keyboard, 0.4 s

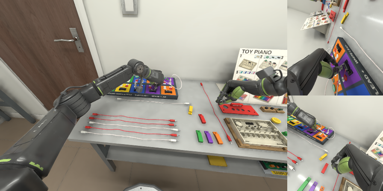R 328 332 332, -37 93 -2, -4 0 100, 0, tips 13 39 123, 19 49 125, 7 44 68, -10 41 61, -22 41 55. L 80 405 548, 7 83 55, -100 3 7, 0, tips 13 -36 124, 16 -54 126, 7 -45 63, -10 -43 56, -22 -42 51. Base. Head 6 42. Camera 467, 0 67 74, 100 0 0

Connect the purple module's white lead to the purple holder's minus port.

L> a2 f2 w2 e13
